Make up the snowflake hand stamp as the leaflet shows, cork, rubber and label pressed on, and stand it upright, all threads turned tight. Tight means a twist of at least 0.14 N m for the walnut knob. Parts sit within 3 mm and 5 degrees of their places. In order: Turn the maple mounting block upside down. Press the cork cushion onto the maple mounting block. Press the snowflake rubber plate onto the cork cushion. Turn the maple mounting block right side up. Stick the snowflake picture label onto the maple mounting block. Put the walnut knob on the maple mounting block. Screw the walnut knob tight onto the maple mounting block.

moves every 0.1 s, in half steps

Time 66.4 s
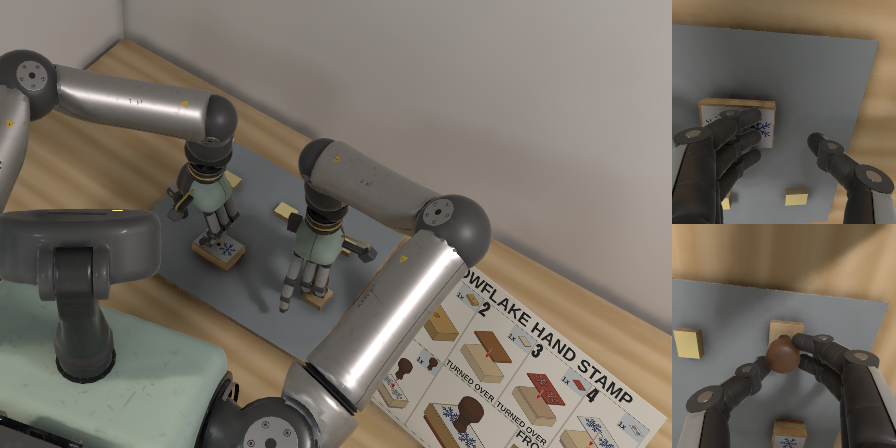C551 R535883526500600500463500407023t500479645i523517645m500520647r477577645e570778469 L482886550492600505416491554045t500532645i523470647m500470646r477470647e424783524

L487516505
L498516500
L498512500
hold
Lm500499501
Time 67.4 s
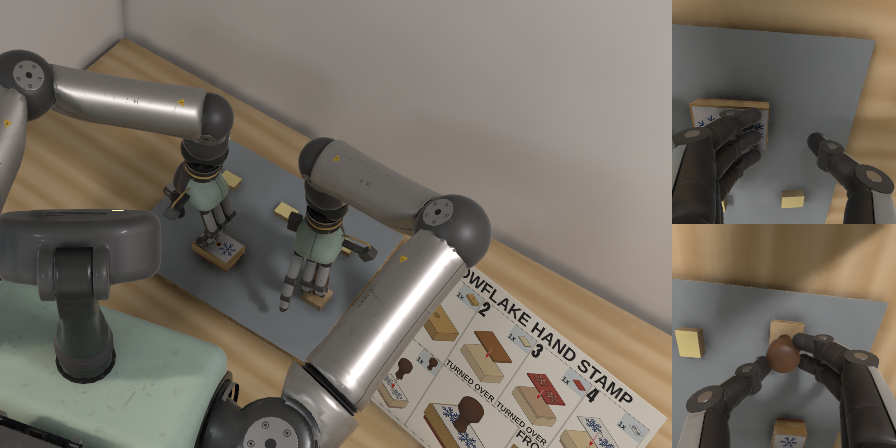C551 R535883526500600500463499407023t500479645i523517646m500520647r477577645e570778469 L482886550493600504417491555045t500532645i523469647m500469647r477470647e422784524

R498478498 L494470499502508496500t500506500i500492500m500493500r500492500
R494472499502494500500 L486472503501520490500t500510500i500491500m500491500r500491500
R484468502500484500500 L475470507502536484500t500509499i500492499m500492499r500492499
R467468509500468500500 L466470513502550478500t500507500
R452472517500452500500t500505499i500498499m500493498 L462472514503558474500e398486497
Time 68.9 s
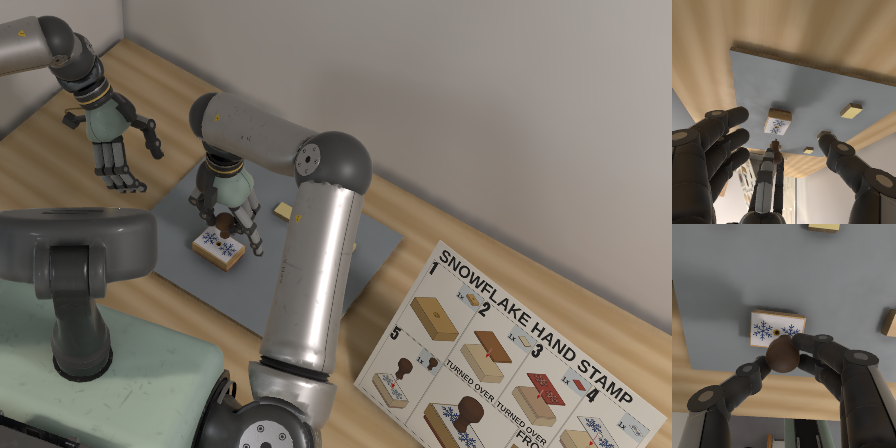C551 R494872542500600500594500465022t500479645i523517646m500519647r477577645e531767481 L458866562550583475543502590068t500544645i523458647m500458646r477458647e374783519

R485504505502480500500t500506498 L492490501501522492500e509514509
R494502499500492500500t500505498i500498499m500493498
Rt500504499i500499500m500494499r500502499 L500498498
Rr500503499
Rm500494498r500503499
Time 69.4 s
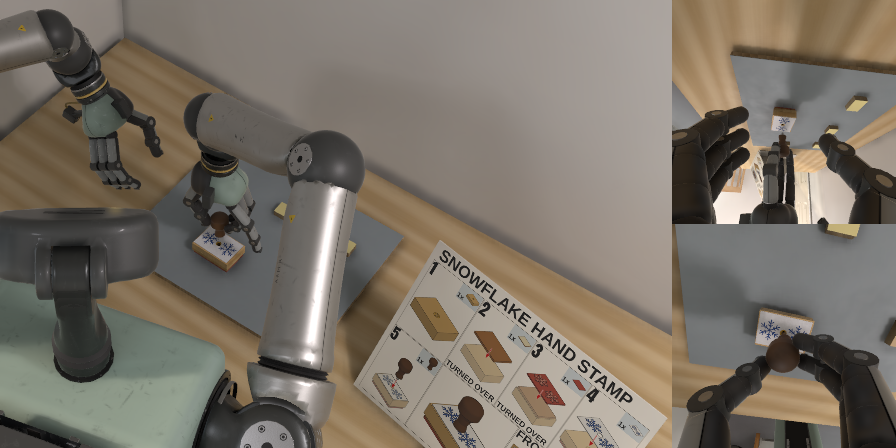C551 R493873543500600500596500470023t500479645i523517646m500519647r477580644e528767482 L458865562550582472549500587068t500544645i523458647m500458646r477458647e374784520

hold
hold
R505498494r500502499 L502500496
L504500496
hold
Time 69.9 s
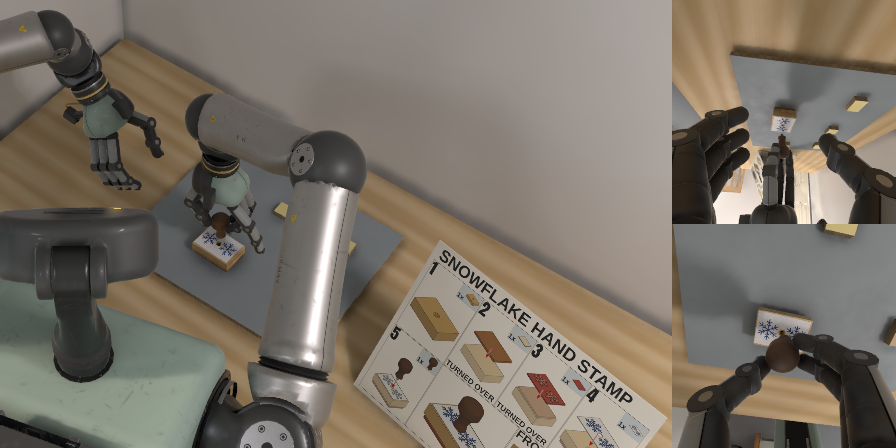C551 R493873543500600500595500470023t500479645i523517646m500519647r477582643e529767482 L458866562550582472549500587068t500544645i523458647m500458646r477458647e375784520

L502498496
L500498496
Rr500502499
R500502496502500502500
R500506496506500503500
R501514494508500503500
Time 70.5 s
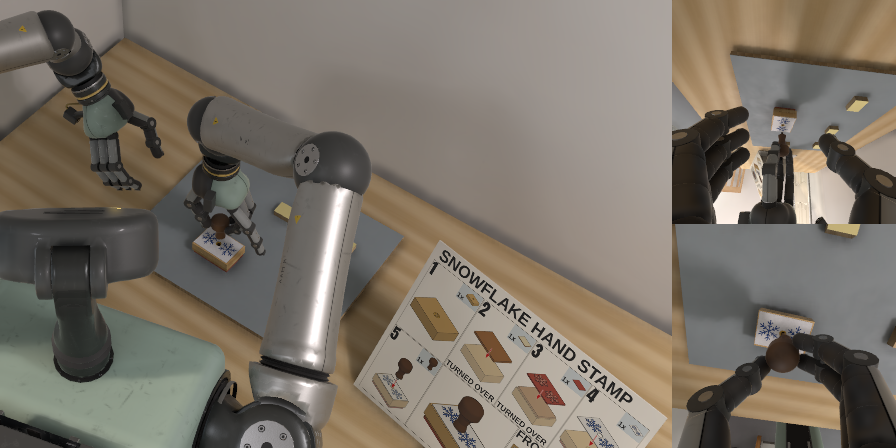C551 R493874542499600502595502470023t500479645i523517646m500519647r477584642e530767482 L458866562550582472549500587068t500544645i523458647m500458646r477458647e375784520

R501520494510500505500
R501520494508500505500
R501516494
R500510496502500502500
R500508498
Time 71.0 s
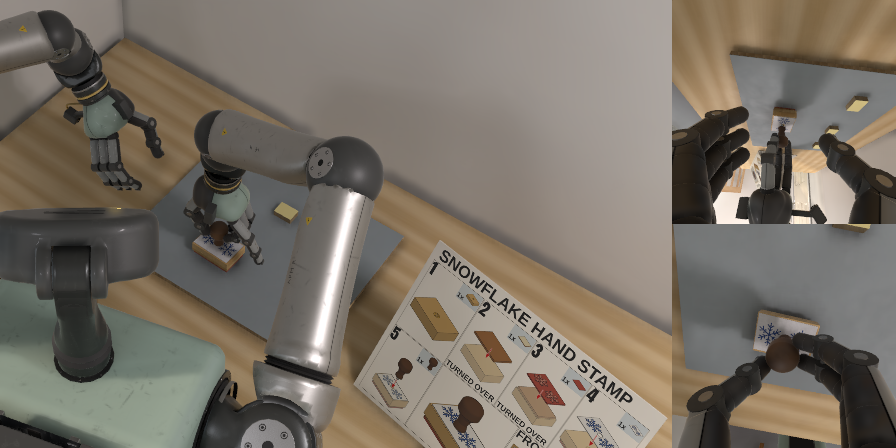C551 R493879542496600507595506470023t500479645i523517646m500519647r477584642e534769482 L458866562550582472549500587068t500544645i523458647m500458646r477458647e375784520

R500506498
R500504496
R500504496
Rt500505498i500498499r500499500
Rt500506498i500497499r500497501
Rm500494499r500496502
Rt500507497i500496498m500493498
Rr500497502
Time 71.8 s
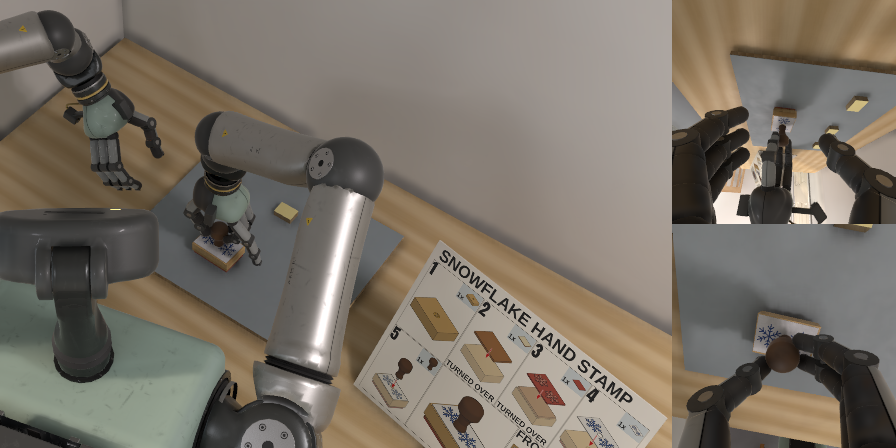C551 R493879542496600507595506470022t500479645i523517646m500519646r477580644e535770482 L458866562550582472549500587068t500544645i523458647m500458646r477458647e375784520

R500504496500502500500m500492498
R498504498500528500500t500508498i500495499m500491498
R492504497500568500500t500510497i500494498m500490497
R490504501500596500500r500499500
R490504503500608500500i500494498
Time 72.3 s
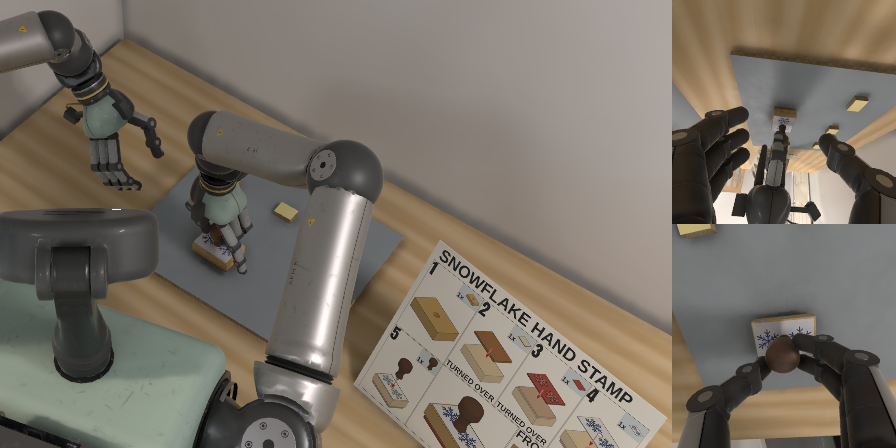C551 R492880542499600508574506433021t500480644i523517645m500519646r477578645e535773484 L458866562550582472549500587068t500544645i523458647m500458646r477458647e375784520

R490504503500610500500
R489504505500610500500t500509497
R491502507500612500500
R493502509500614500500
R495504510500614500500e470536517
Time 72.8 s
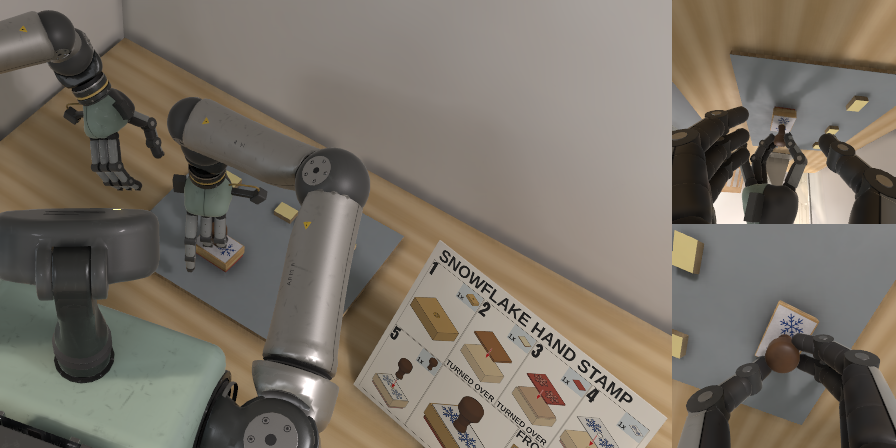C551 R490880545506600505480506402021t500480644i523516645m500518646r477578645e531782488 L458866562550582472549500587068t500544645i523458647m500458646r477458647e375784520

R499504508500610500500e465520512
R501504508500610500500e467514509
R503504508500612500500e471514507
R505504507500614500500e479514506
R508504505500612500500e487514505
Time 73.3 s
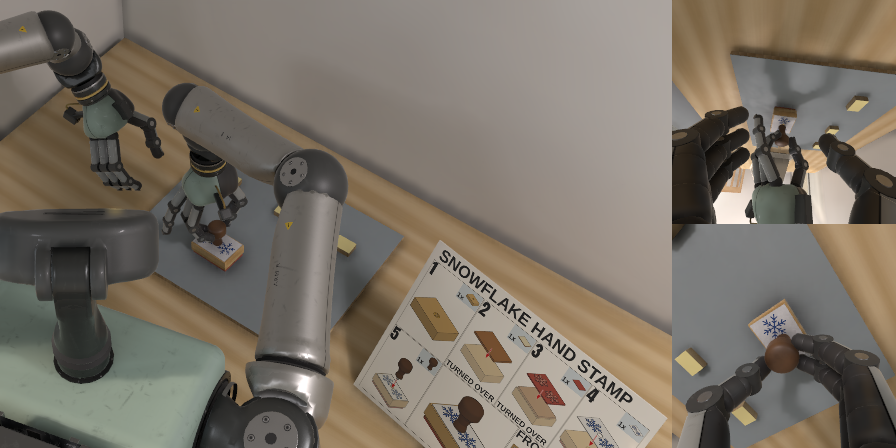C551 R491880547507600497406506466021t500479644i523516645m500518646r477578645e524785490 L458866562550582472549500587068t500544645i523458647m500458646r477458647e375784520

R512504503500614500500e496512504
R516502502500612500500e506506501
R516502500500612500500e514508501
R514502497500614500500e522508500
R513504493500614498500e528512499
